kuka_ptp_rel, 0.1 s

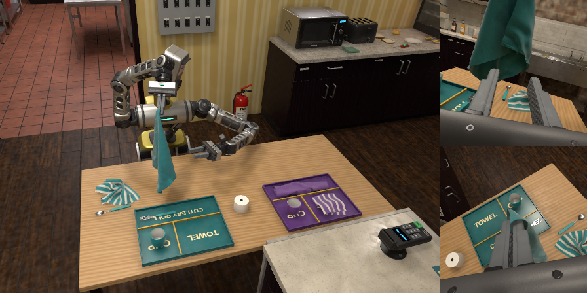R joints 156 0 -118 49 -66 94 56, 494 -76 473, 68 -25 -69, -34 -94 0, 2. L joints 54 58 -52 113 161 -28 100, 451 72 204, 24 -96 16, -97 -24 0, 37. Torso joints 290. Base. Camera 1707 -229 1178, -77 26 -58, 29 95 4

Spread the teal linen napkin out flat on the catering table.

R: PTP_REL {A1 0.01, A2 0.02, A3 0.00, A4 0.05, A5 0.00, A6 -0.01, A7 0.02}
R: GRIP(2.9)
L: PTP_REL {A1 -0.03, A2 -0.01, A3 0.03, A4 0.01, A5 -0.05, A6 0.00, A7 0.04}
